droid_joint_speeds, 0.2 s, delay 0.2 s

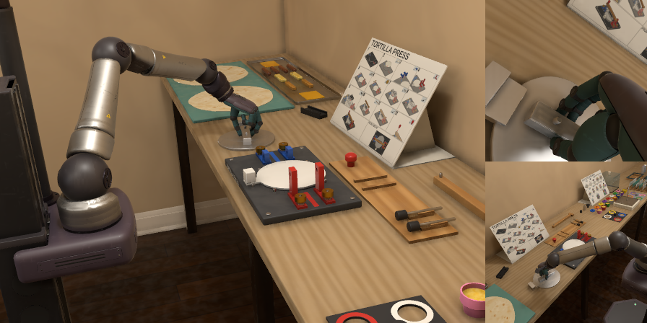R joints -67 52 -33 65 -8 49 66, 552 437 25, 0 0 -100, 98 -21 0, 20, tips 15 27 124, 24 62 126, 6 63 125, -10 40 61, -21 40 55. Torso joints 580. Base. Camera 122 -1322 682, 21 90 -39, 96 -25 -7

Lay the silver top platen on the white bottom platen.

[0.01, -0.14, -0.01, -0.05, -0.02, 0.15, -0.08, 0.94, 0.000, 0.000, 0.000, 0.000, 0.000, 0.000, 0.000, 0.000, 0.000, 0.000, 0.000, 0.000, 0.000, 0.000, 0.000, 0.000, 0.000, 0.000, 0.00]
